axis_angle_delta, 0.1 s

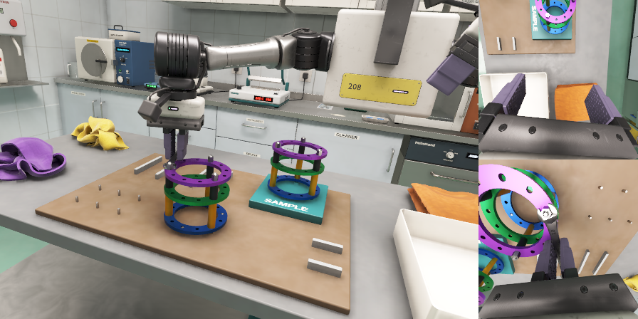R 581 -370 128, 0 0 -100, 31 -95 0, 10. L 435 65 295, -7 -45 -89, -98 19 -1, 94. Camera 1055 -87 317, -89 -29 -34, -34 94 8

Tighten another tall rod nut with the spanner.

right position: -0.2 0.8 0.0; rotation: 0.00 0.00 -1.00 8.5; gripper: 0.0
left position: 0.0 0.0 0.0
